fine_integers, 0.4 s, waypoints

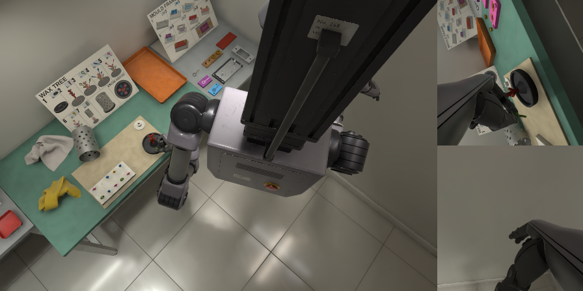R 584 -424 273, 6 -1 -100, 56 -83 5, 96, tips 15 -12 123, 26 105 124, 5 106 125, -16 106 122, -40 102 103. L 115 453 92, -44 76 -47, -90 -39 21, 0, tips 14 -40 125, 21 -49 125, 5 -44 66, -12 -42 59, -27 -39 54. Base. Camera -347 65 1432, 39 7 -92, 27 -96 4
58419,-42355,27323,29748,9087,887,9600,1500,-1204,12307,2592,10542,12444,500,10633,12532,-1610,10618,12174,-3972,10202,10319,11452,45262,9183,-19156,14381,13237,0,1399,-3968,12496,2059,-4941,12531,500,-4438,6614,-1162,-4183,5879,-2750,-3924,5367,0,0,0

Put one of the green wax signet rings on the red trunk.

58397,-42330,27307,29755,9098,887,9600,1499,-1201,12307,2592,10539,12445,500,10631,12533,-1610,10615,12175,-3972,10200,10320,17794,44980,10561,-16746,17224,13065,11,1595,-4792,12195,2050,-4527,12383,500,-4439,6605,-1138,-4106,5931,-2709,-3854,5418,2,-1,0
